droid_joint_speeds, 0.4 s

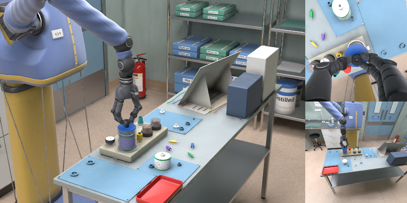R joints 124 30 -142 119 -48 11 -74, 669 -214 145, -1 0 -100, -46 -89 0, 22, tips 0 -23 175, 15 21 177, -15 22 177. Torso joints 805. Base. Camera 1766 -1876 1052, -46 80 -38, 87 50 0

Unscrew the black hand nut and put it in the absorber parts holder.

[0.09, -0.08, -0.16, 0.03, 0.18, 0.01, -1.78, 0.95, 0.000, 0.000, 0.000, 0.000, 0.000, 0.000, 0.000, 0.000, 0.000, 0.000, 0.000, 0.000, 0.000]
